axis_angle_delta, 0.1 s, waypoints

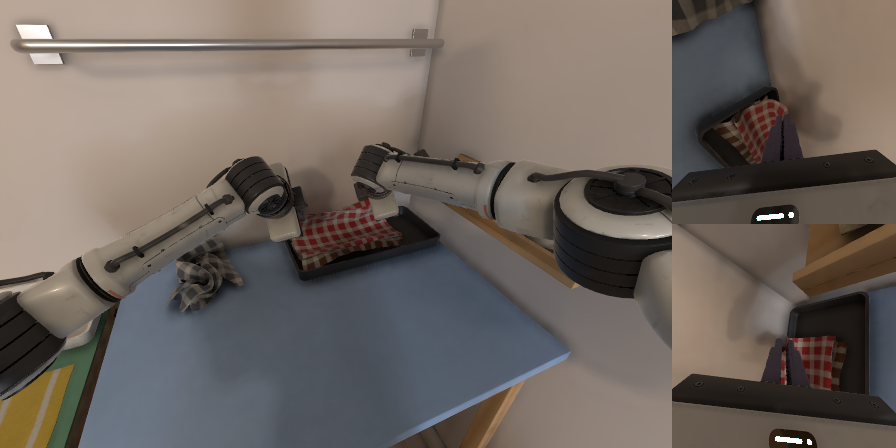R 803 -108 95, 77 -18 -61, -64 -26 -73, 8. L 724 84 95, 76 -10 -64, 64 26 73, 2. Base. Head 0 32. Camera 160 0 428, 85 0 -53, 0 -100 0

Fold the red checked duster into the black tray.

right position: -1.0 -0.5 -0.5; rotation: -0.16 0.99 -0.05 1.2; gripper: 0.6
left position: -1.0 -0.4 -0.5; rotation: -0.31 0.95 0.00 0.8; gripper: 0.0
base: 0.0 0.0 0.0
head: 0.0 0.8
